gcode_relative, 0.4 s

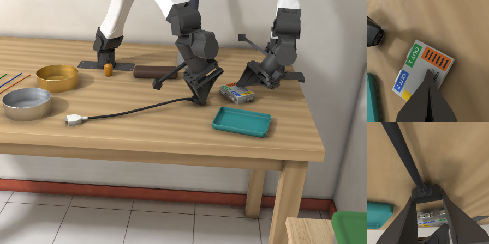R 322 40 21, -22 44 -87, -89 -46 -1, 39. L 240 162 39, 7 -54 -84, -73 55 -41, 0. Camera 1566 48 626, -87 -4 -49, -6 100 3

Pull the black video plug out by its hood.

T1 G91 G1 X18.3 Y23.9 Z22.4 A3.2 B0.6 C-10.2 S34.1
T2 G91 G1 X0.0 Y-0.2 Z0.3 A-0.1 B0.0 C0.0 S0.0
